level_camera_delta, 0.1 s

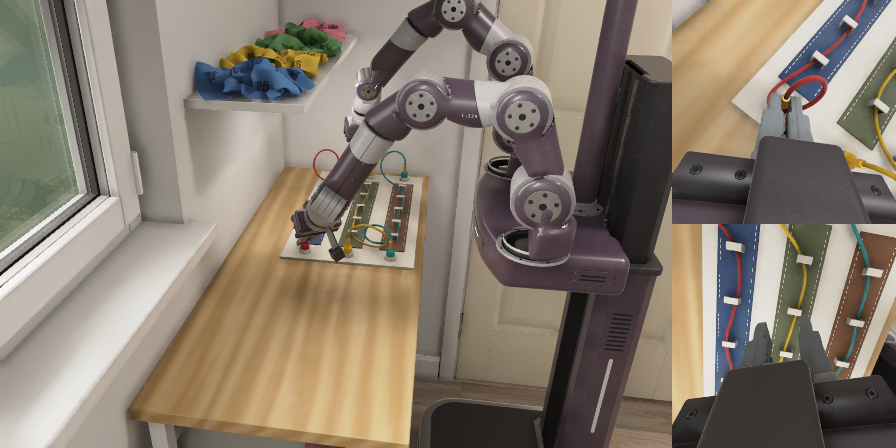R 67 582 1519, -5 96 26, 98 0 18, 30. L -66 652 1221, -25 69 68, 94 -1 35, 8. Base. Camera 713, 0 46 89, 100 0 0

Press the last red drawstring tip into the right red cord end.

R499500500 L500503500500500500492 B500500500
